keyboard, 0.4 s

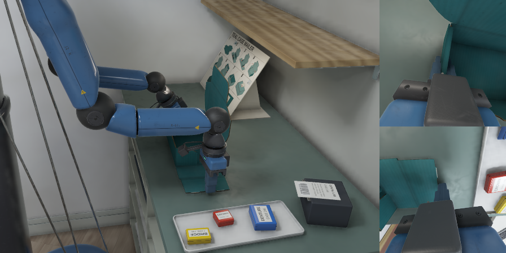R 96 711 1002, 0 100 0, 30 0 -95, 0. L 27 706 1384, 56 82 11, 19 0 -98, 13. Base. Camera 735, 2 45 89, 100 -5 0

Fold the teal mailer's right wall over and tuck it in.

R> a1 f14 s1 e5 L> x10
